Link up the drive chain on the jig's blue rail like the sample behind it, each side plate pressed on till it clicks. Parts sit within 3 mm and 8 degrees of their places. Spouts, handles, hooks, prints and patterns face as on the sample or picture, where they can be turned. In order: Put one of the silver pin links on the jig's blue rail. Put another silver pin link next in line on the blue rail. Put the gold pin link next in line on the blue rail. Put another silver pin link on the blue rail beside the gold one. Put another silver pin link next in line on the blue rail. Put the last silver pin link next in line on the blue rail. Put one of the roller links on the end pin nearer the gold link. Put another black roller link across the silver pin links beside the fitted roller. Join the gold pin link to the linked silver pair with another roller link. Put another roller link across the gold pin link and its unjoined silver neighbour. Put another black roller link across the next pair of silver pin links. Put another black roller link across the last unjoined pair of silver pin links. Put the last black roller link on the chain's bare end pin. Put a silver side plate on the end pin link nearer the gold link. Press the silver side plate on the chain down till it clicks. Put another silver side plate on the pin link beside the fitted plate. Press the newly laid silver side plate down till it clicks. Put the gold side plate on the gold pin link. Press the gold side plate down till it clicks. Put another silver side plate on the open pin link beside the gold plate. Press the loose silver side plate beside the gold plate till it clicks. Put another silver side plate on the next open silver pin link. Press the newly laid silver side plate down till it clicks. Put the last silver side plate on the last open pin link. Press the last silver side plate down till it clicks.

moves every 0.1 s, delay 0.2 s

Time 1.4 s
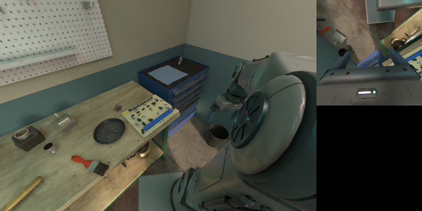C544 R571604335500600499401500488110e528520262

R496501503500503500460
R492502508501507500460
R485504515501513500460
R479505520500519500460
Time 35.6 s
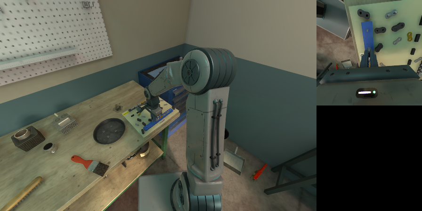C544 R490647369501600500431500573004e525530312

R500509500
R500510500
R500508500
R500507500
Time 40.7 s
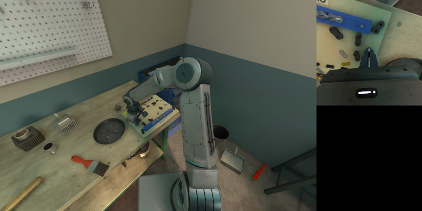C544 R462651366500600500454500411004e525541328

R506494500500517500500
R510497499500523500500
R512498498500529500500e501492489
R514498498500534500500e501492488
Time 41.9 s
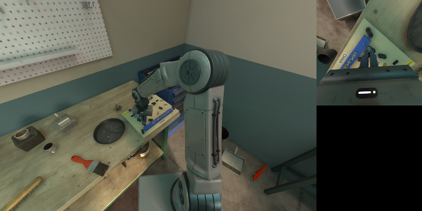C544 R477645364500600500402500520004e523531313

R511502499500527500500
R509502499500522500500
R507501499500518500500
R506501499500514500500
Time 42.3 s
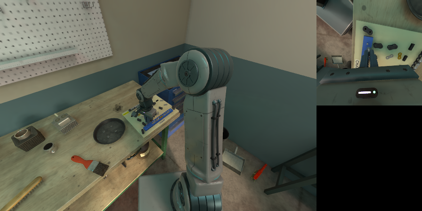C544 R482646364500600500420500560004e522530310

R503502499500508500500
R501503500
hold
R500501500500500500500
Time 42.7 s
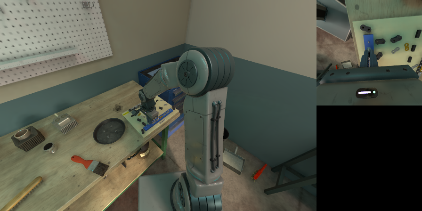C544 R484647364500600500431500573004e522529310

hold
hold
R500505500
R500509500e502504508
R500510500
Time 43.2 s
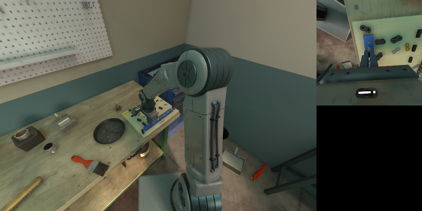C544 R484648364500600500431500573004e522530310

R501508500
R500507500
R500506500
hold
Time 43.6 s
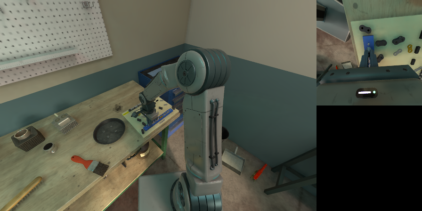C544 R484652363500600500431500573004e522531313

hold
R500501500500500500510
R500501500500500500507
hold
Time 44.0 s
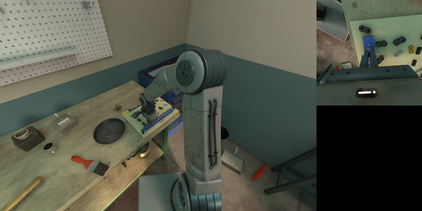C544 R484653364500600500431500573004e522531314

hold
R500499500
R500494500
R501488501500499500500
R507487506500495500500
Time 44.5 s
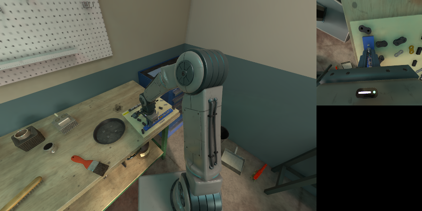C544 R484653363500600500431500573011e522531313

R514490514500489500500
R525493524500480500500
R534494532500472500509
R542496539500466500500
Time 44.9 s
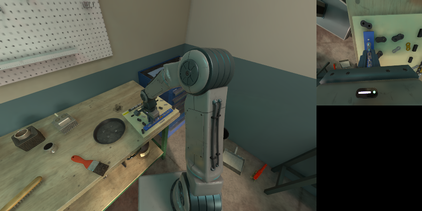C544 R488648368500600500423500564011e526531313

R545498544500462500500
R546500545500461500500
R544502543500462499500e533519524
R540503539501466499500
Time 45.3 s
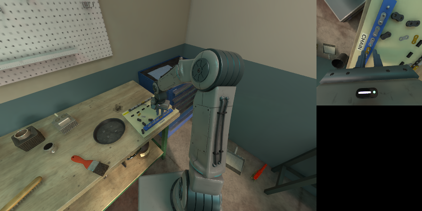C544 R506646384500600500402500518020e538536321

R536504535501470500500
R529504527500476500500
R522504521500481500500
R514502513500488500500
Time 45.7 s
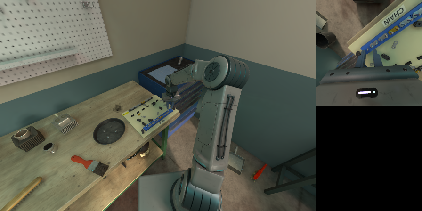C544 R522648400500600500404500471020e549544330

R507501507501494500500
R502500503501497499500
hold
R500500500500500500500
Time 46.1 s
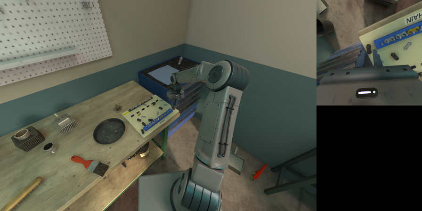C544 R528649405500600500410500457020e552547332

hold
R500501500
R499506500
R500512500500499500500
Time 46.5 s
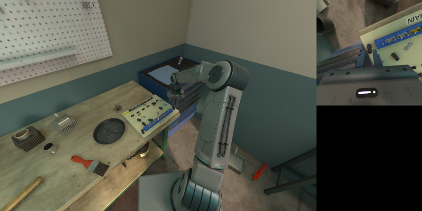C544 R528649405500600500410500456020e552547332

R500515500
R500514500
R500509500
R500505500500500500480
